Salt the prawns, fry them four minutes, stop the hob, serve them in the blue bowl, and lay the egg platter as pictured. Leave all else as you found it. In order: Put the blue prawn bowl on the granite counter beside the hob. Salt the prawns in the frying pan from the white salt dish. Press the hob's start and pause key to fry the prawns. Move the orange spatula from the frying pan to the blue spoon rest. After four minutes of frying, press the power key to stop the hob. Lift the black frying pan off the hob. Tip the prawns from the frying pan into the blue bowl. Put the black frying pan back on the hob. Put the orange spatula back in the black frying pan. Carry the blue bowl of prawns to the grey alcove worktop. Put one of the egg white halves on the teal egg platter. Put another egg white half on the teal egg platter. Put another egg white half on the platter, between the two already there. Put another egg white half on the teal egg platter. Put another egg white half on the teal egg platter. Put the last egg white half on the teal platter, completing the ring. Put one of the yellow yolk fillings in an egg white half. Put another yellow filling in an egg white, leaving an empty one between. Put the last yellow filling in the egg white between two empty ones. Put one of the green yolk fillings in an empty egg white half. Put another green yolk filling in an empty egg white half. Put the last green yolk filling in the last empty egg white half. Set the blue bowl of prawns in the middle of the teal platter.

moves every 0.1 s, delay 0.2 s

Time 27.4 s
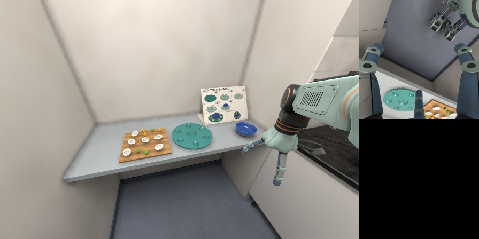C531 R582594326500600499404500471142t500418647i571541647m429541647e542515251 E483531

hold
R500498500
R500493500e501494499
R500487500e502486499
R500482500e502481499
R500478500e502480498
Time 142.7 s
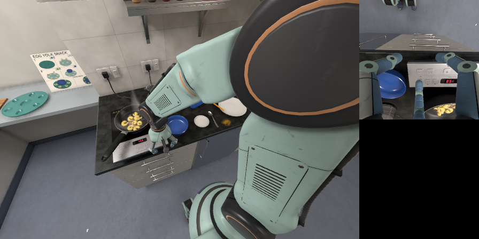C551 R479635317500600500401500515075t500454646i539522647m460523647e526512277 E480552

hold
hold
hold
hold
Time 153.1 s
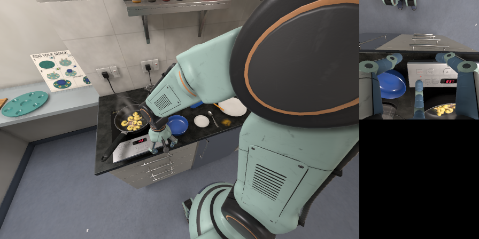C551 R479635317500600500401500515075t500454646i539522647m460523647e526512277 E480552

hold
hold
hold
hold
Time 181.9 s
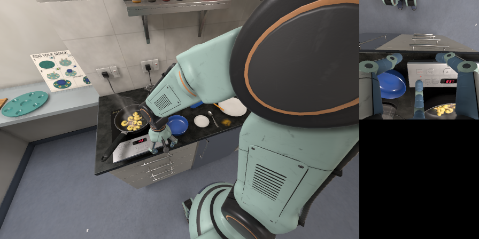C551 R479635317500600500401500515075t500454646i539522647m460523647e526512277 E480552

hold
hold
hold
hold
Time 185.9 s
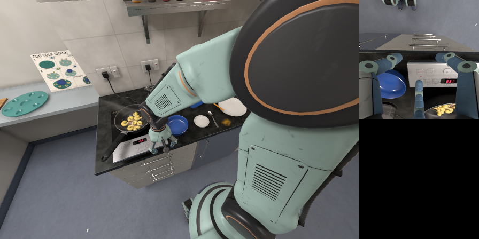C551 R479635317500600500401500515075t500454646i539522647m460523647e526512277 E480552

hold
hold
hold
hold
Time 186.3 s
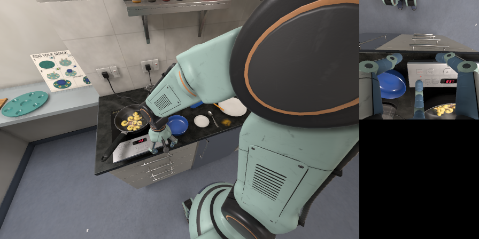C551 R479635317500600500401500515075t500454646i539522647m460523647e526512277 E480552

hold
hold
hold
hold
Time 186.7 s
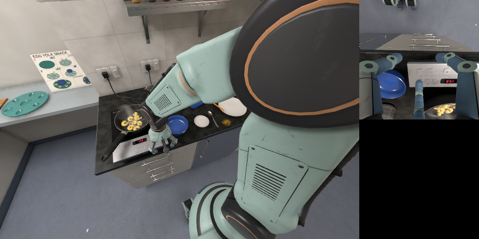C551 R479635317500600500401500515075t500454646i539522647m460523647e526512277 E480552

hold
hold
hold
hold
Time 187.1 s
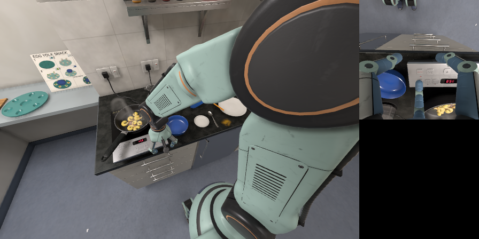C551 R479635317500600500401500515075t500454646i539522647m460523647e526512277 E480552

hold
hold
hold
hold
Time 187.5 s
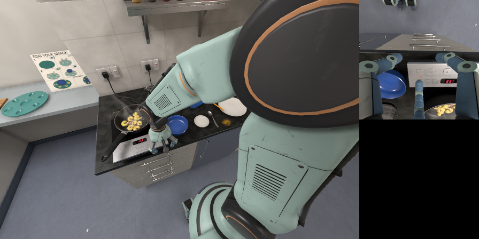C551 R479635317500600500401500515075t500454646i539522647m460523647e526512277 E480552

hold
hold
hold
hold
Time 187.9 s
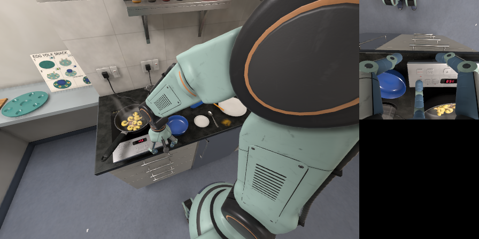C551 R479635317500600500401500515075t500454646i539522647m460523647e526512277 E480552

hold
hold
hold
hold
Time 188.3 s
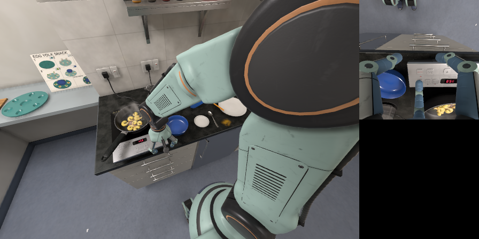C551 R479635317500600500401500515075t500454646i539522647m460523647e526512277 E480552

hold
hold
hold
hold
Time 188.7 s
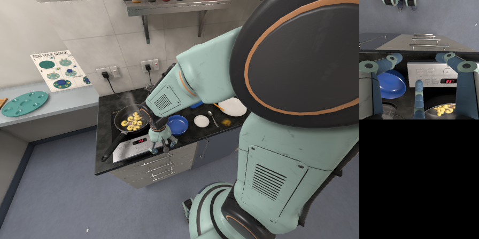C551 R479635317500600500401500515075t500454646i539522647m460523647e526512277 E480552

hold
hold
hold
hold
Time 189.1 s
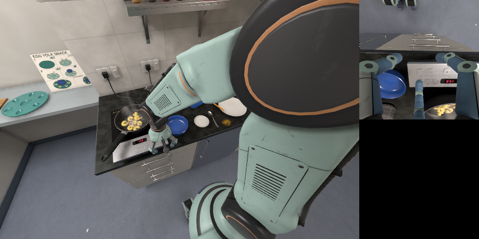C551 R479635317500600500401500515075t500454646i539522647m460523647e526512277 E480552

hold
hold
hold
hold
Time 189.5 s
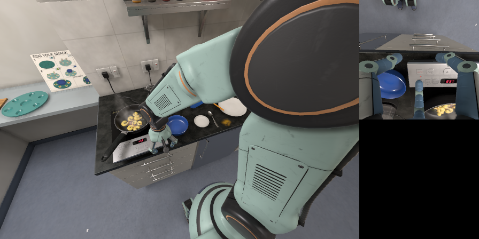C551 R479635317500600500401500515075t500454646i539522647m460523647e526512277 E480552

hold
hold
hold
hold
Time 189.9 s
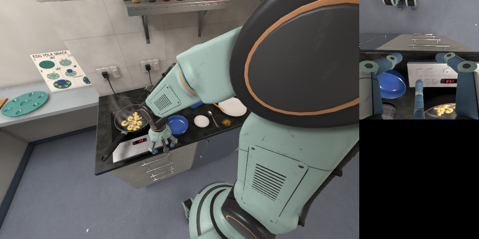C551 R479635317500600500401500515075t500454646i539522647m460523647e526512277 E480552

hold
hold
hold
hold
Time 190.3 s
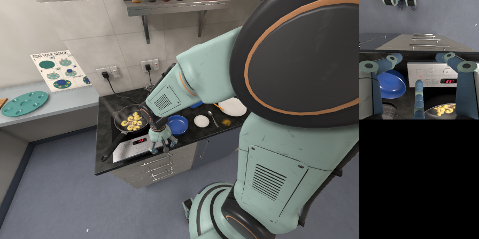C551 R479635317500600500401500515075t500454646i539522647m460523647e526512277 E480552

hold
hold
hold
hold
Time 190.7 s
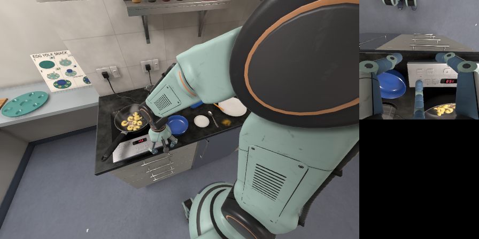C551 R479635317500600500401500515075t500454646i539522647m460523647e526512277 E480552

hold
hold
hold
hold
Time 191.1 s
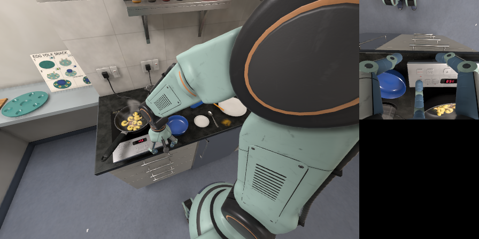C551 R479635317500600500401500515075t500454646i539522647m460523647e526512277 E480552

hold
hold
hold
hold
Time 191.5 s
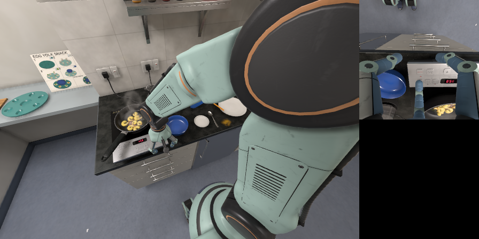C551 R479635317500600500401500515075t500454646i539522647m460523647e526512277 E480552

hold
hold
hold
hold
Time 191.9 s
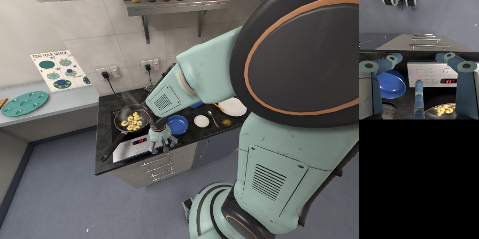C551 R479635317500600500401500515075t500454646i539522647m460523647e526512277 E480552

hold
hold
hold
hold
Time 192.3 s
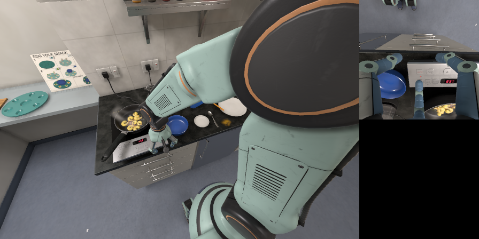C551 R479635317500600500401500515075t500454646i539522647m460523647e526512277 E480552

hold
hold
hold
hold
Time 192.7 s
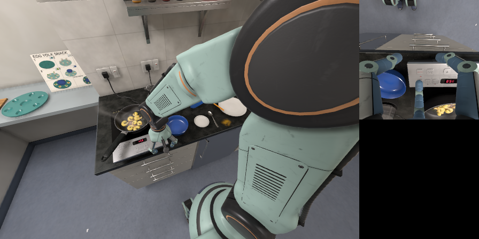C551 R479635317500600500401500515075t500454646i539522647m460523647e526512277 E480552

hold
hold
hold
hold
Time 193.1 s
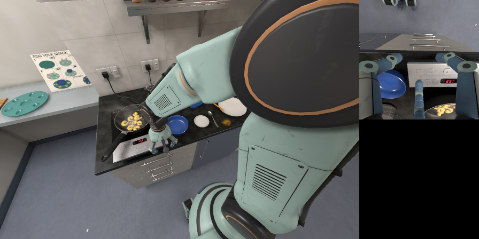C551 R479635317500600500401500515075t500454646i539522647m460523647e526512277 E480552

hold
hold
hold
hold
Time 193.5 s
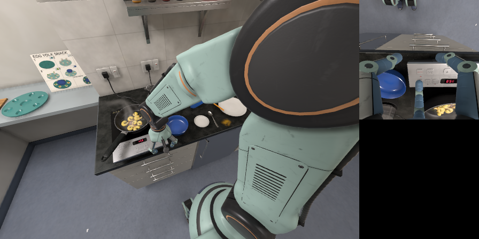C551 R479635317500600500401500515075t500454646i539522647m460523647e526512277 E480552

hold
hold
hold
hold
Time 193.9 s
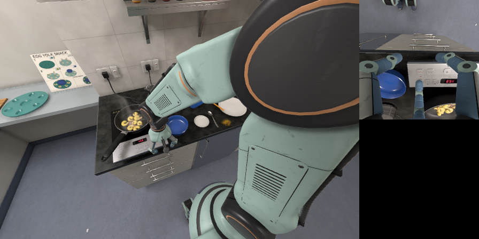C551 R479635317500600500401500515075t500454646i539522647m460523647e526512277 E480552

hold
hold
hold
hold
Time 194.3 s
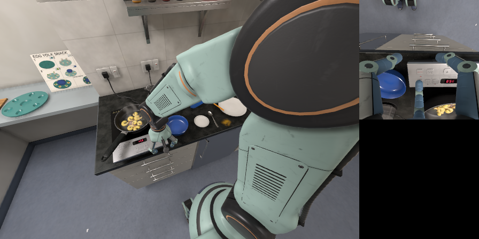C551 R479635317500600500401500515075t500454646i539522647m460523647e526512277 E480552

hold
hold
hold
hold
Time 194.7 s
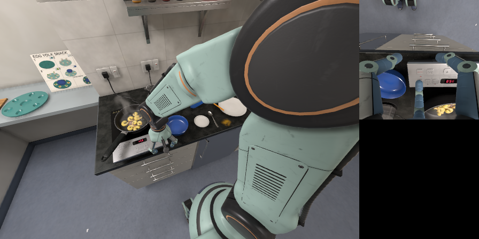C551 R479635317500600500401500515075t500454646i539522647m460523647e526512277 E480552

hold
hold
hold
hold
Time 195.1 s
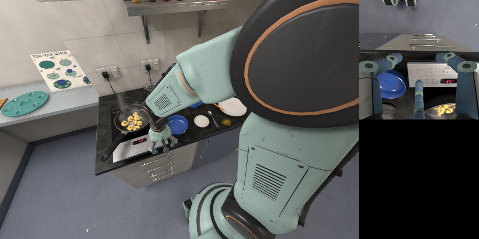C551 R479635317500600500401500515075t500454646i539522647m460523647e526512277 E480552

hold
hold
hold
hold
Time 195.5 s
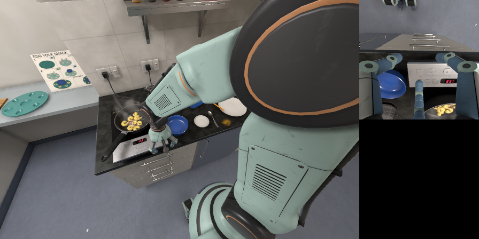C551 R479635317500600500401500515075t500454646i539522647m460523647e526512277 E480552

hold
hold
hold
hold
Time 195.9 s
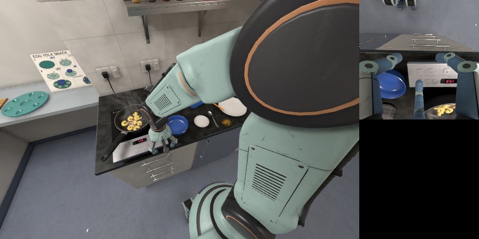C551 R479635317500600500401500515075t500454646i539522647m460523647e526512277 E480552

hold
hold
hold
hold
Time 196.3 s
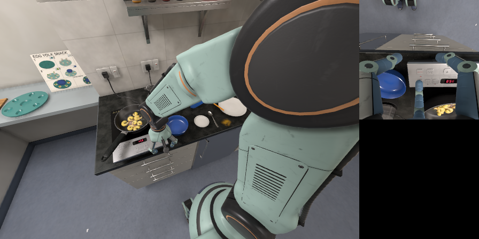C551 R479635317500600500401500515075t500454646i539522647m460523647e526512277 E480552

hold
hold
hold
hold
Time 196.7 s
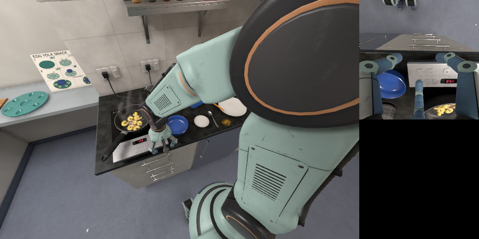C551 R479635317500600500401500515075t500454646i539522647m460523647e526512277 E480552

hold
hold
hold
hold
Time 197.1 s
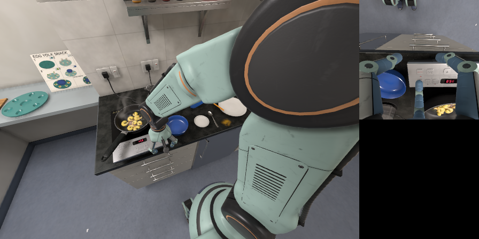C551 R479635317500600500401500515075t500454646i539522647m460523647e526512277 E480552

hold
hold
hold
hold
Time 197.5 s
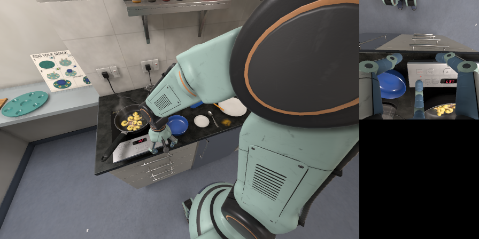C551 R479635317500600500401500515075t500454646i539522647m460523647e526512277 E480552

hold
hold
hold
hold
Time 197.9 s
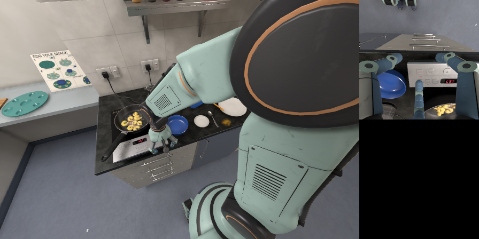C551 R479635317500600500401500515075t500454646i539522647m460523647e526512277 E480552

hold
hold
hold
hold
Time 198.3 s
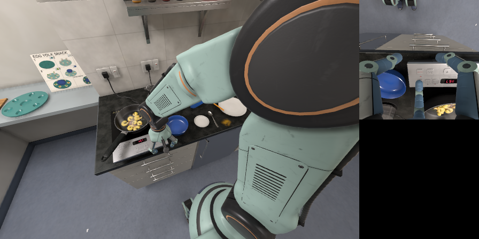C551 R479635317500600500401500515075t500454646i539522647m460523647e526512277 E480552

hold
hold
hold
hold
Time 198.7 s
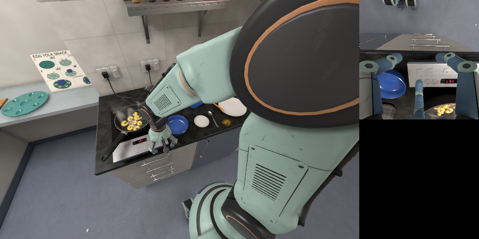C551 R479635317500600500401500515075t500454646i539522647m460523647e526512277 E480552

hold
hold
hold
hold
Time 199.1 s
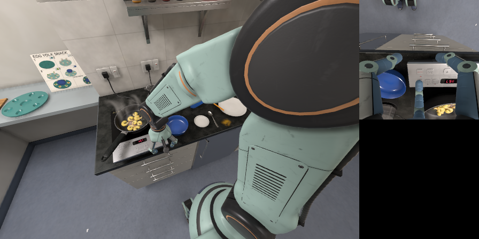C551 R479635317500600500401500515075t500454646i539522647m460523647e526512277 E480552

hold
hold
hold
hold
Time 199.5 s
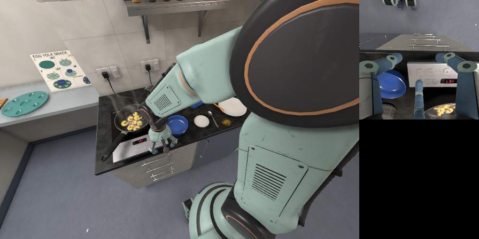C551 R479635317500600500401500515075t500454646i539522647m460523647e526512277 E480552

hold
hold
hold
hold
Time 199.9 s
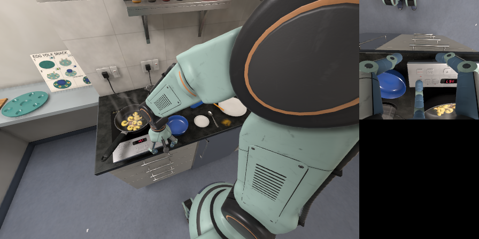C551 R479635317500600500401500515075t500454646i539522647m460523647e526512277 E480552

hold
hold
hold
hold
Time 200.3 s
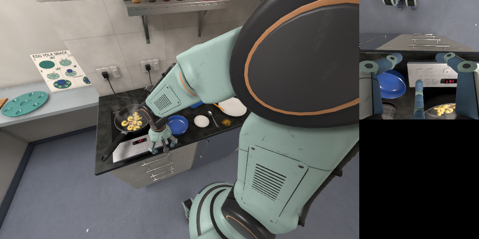C551 R479635317500600500401500515075t500454646i539522647m460523647e526512277 E480552

hold
hold
hold
hold
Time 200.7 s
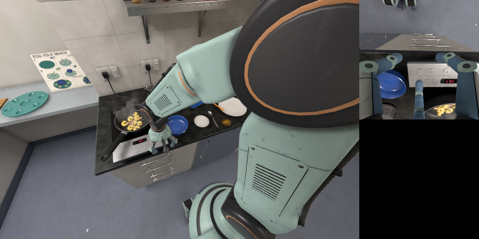C551 R479635317500600500401500515075t500454646i539522647m460523647e526512277 E480552

hold
hold
hold
hold
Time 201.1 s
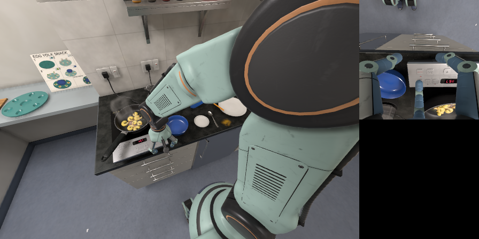C551 R479635317500600500401500515075t500454646i539522647m460523647e526512277 E480552

hold
hold
hold
hold
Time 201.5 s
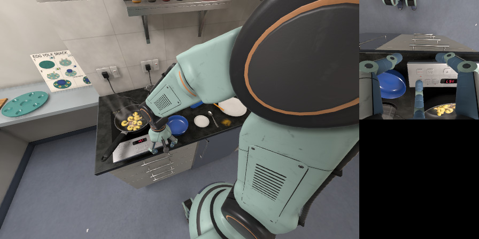C551 R479635317500600500401500515075t500454646i539522647m460523647e526512277 E480552

hold
hold
hold
hold
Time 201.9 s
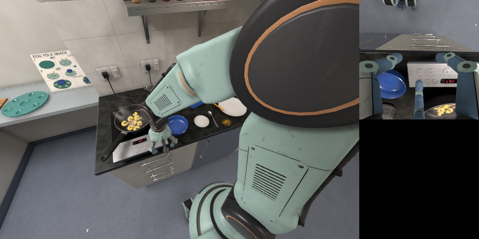C551 R479635317500600500401500515075t500454646i539522647m460523647e526512277 E480552

hold
hold
hold
hold
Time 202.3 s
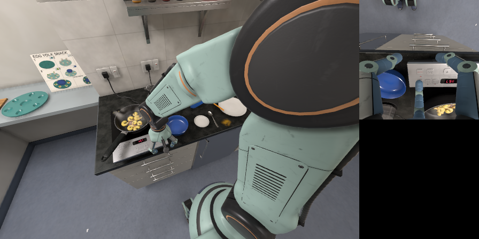C551 R479635317500600500401500515075t500454646i539522647m460523647e526512277 E480552

hold
hold
hold
hold
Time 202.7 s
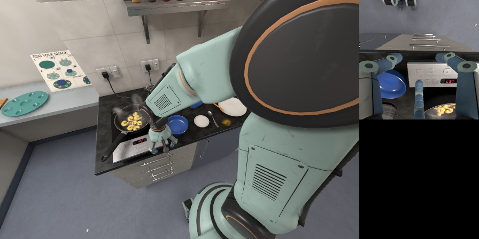C551 R479635317500600500401500515075t500454646i539522647m460523647e526512277 E480552

hold
hold
hold
hold
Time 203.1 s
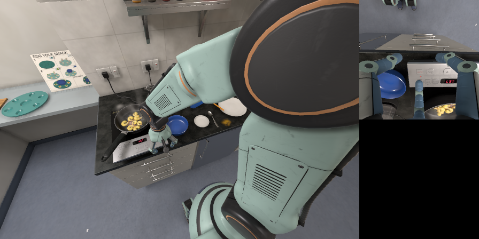C551 R479635317500600500401500515075t500454646i539522647m460523647e526512277 E480552

hold
hold
hold
hold
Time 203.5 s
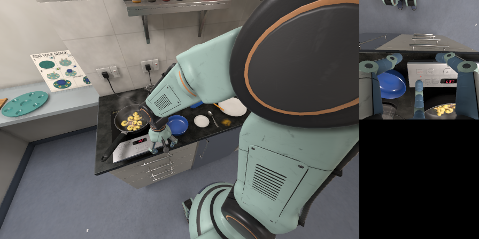C551 R479635317500600500401500515075t500454646i539522647m460523647e526512277 E480552

hold
hold
hold
hold
